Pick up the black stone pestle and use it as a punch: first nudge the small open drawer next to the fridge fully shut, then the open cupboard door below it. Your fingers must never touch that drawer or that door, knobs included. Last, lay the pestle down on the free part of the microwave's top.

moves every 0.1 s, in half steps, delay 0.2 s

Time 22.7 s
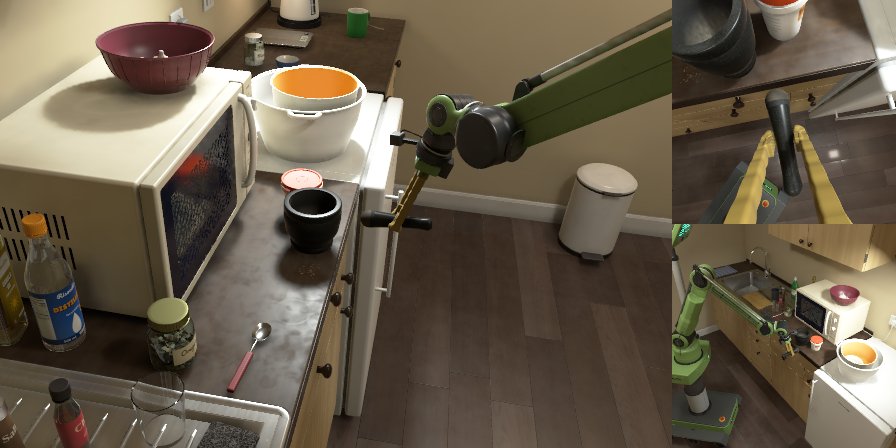C534 R539676518469595506517500598026e628539420

R463404455502500507500
R459406454502500507500
R452410455500500508500
R447412454500500508500
R441416451502500507500
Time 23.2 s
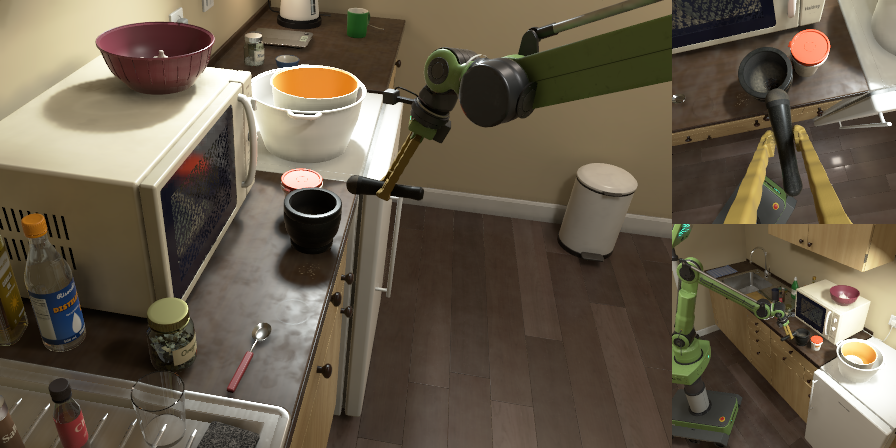C534 R529651506464593507518500598026e637531404

R434422450502500507500
R430428452502500510500
R429432450
R424434449500500508500
R420438451500498508500
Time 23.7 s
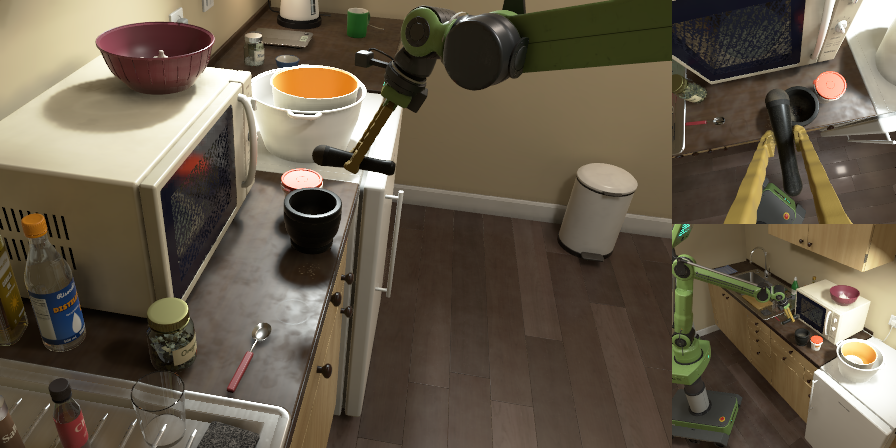C534 R512630494459591508518500598026e640529395

R420440451500498508500
R417442451502500507500
R413446455502500510500
R411450461502500510500
R405456467
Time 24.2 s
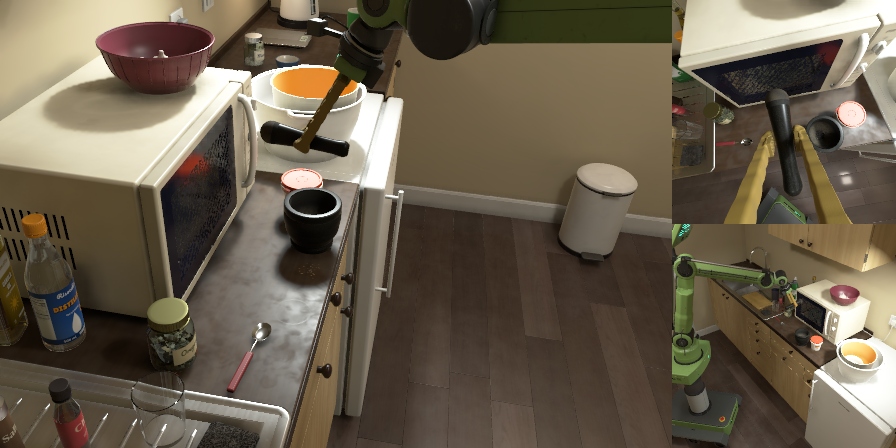C534 R490614481454589509518500598026e637529392

R401462471500500506500
R396472480
R395480487
R394490494
R394496500
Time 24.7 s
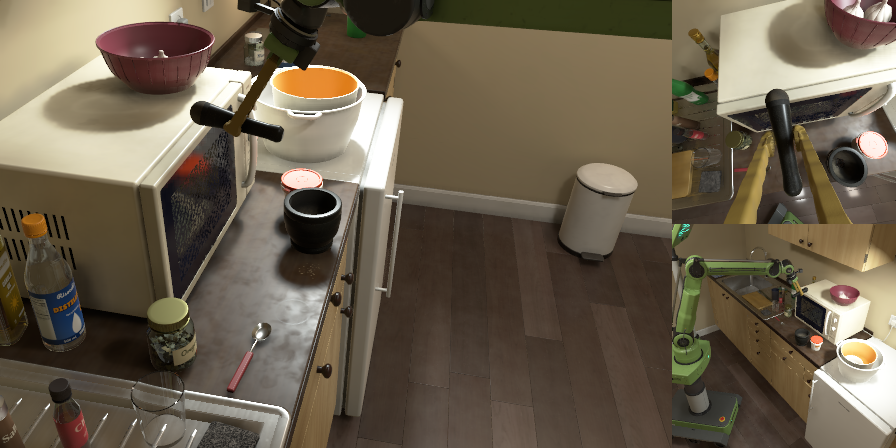C534 R463605473451587509518500598026e623533396

R394500506
R396504507
R407506506
R420506507
R437508507501500499500
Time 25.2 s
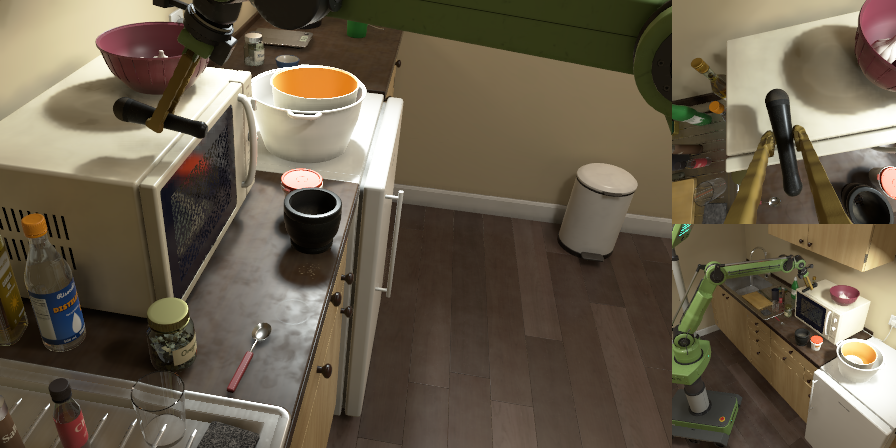C534 R433605474451587509518500598026e599546405

R451510506498500493500
R459514506498500490500
R465518506498500490500
R477516501498500490500
R493512499498500493500
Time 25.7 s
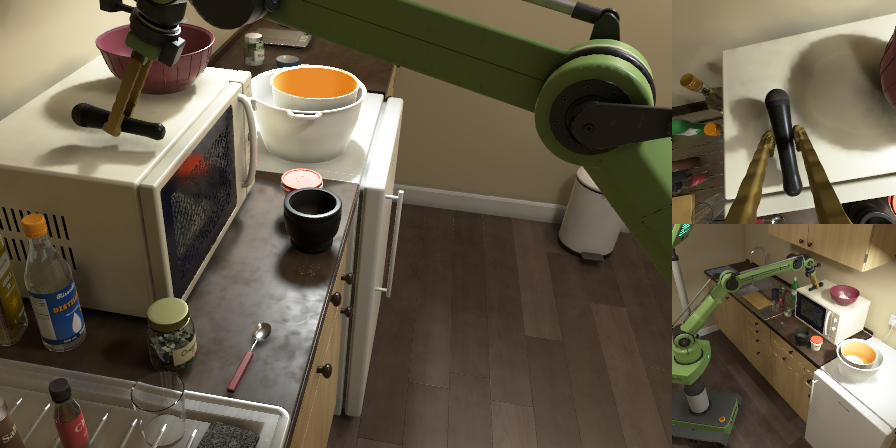C534 R418609476457590508518500598026e578564411

R500510497500500494500
R503506497500500494500
R500502497
hold
hold
